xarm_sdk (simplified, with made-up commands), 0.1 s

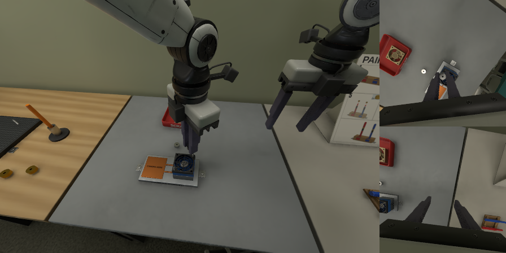R 409 -292 147, 0 0 -100, -18 -98 0, 74. L 390 -26 105, 1 1 -100, -88 -47 -1, 19. Base. Head -4 46. Camera 150 -6 429, 69 -5 -72, -7 -100 0
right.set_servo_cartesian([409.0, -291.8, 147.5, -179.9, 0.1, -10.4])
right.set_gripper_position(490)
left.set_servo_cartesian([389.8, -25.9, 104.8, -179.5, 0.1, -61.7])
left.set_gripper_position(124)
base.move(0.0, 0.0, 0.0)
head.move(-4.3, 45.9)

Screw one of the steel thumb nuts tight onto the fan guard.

right.set_servo_cartesian([409.4, -291.4, 147.3, -179.8, 0.0, -10.4])
left.set_servo_cartesian([383.2, -33.0, 95.6, -180.0, 0.0, -60.9])
left.set_gripper_position(0)
